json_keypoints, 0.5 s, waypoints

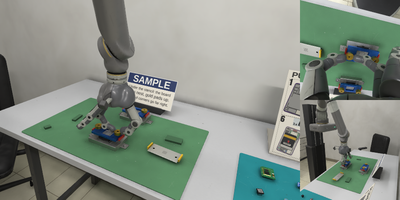R 494 -175 875, 0 0 -100, -28 96 0, 17, tips 0 -22 159, 30 121 160, 0 19 161, -30 122 160. Camera 59 -571 1254, 77 49 -41, 56 -83 6
{"arm": {"points": [493.3, -174.3, 995.5, 498.9, -192.5, 875.5, 488.4, -156.8, 875.4], "thumb": [0.0, -21.6, 158.7], "index": [30.3, 121.4, 160.0], "middle": [0.0, 18.9, 161.0], "ring": [-30.3, 121.9, 159.6]}}

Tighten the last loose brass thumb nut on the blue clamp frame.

{"arm": {"points": [494.4, -173.5, 994.7, 487.4, -182.7, 874.8, 501.4, -165.5, 874.7], "thumb": [0.0, -19.6, 156.6], "index": [30.3, 118.4, 162.4], "middle": [0.0, 12.9, 158.0], "ring": [-30.3, 118.5, 161.9]}}
